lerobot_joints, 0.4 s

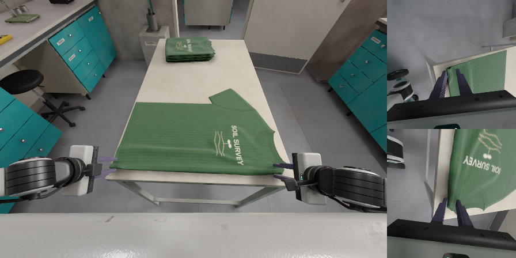R joints 78 87 -122 144 -155 59 -11, 314 -317 826, 42 -2 -91, 91 -3 42, 29. L joints 81 86 -121 142 -150 57 -16, 335 305 837, 43 -2 -90, 90 -3 43, 29. Torso joints 387. Base. Head 0 55. Camera 142 0 1345, 57 0 -82, 0 -100 0
{"right_j1.pos": 78.0, "right_j2.pos": 87.4, "right_j3.pos": -122.2, "right_j4.pos": 143.7, "right_j5.pos": -155.1, "right_j6.pos": 58.9, "right_j7.pos": -10.6, "right_grip.pos": 22, "left_j1.pos": 81.4, "left_j2.pos": 85.7, "left_j3.pos": -121.1, "left_j4.pos": 142.5, "left_j5.pos": -150.1, "left_j6.pos": 57.5, "left_j7.pos": -15.9, "left_grip.pos": 23, "t1.pos": 386.6, "forward.pos": 0.0, "left.pos": 0.0, "turn_left.pos": 0.0, "pan.pos": -0.1, "tilt.pos": 54.9}

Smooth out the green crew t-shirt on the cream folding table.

{"right_j1.pos": 78.0, "right_j2.pos": 87.5, "right_j3.pos": -122.2, "right_j4.pos": 143.8, "right_j5.pos": -155.1, "right_j6.pos": 58.9, "right_j7.pos": -10.6, "right_grip.pos": 22, "left_j1.pos": 81.5, "left_j2.pos": 86.1, "left_j3.pos": -120.9, "left_j4.pos": 142.9, "left_j5.pos": -149.8, "left_j6.pos": 57.8, "left_j7.pos": -16.3, "left_grip.pos": 23, "t1.pos": 386.6, "forward.pos": 0.1, "left.pos": 0.0, "turn_left.pos": 0.0, "pan.pos": 0.0, "tilt.pos": 54.9}
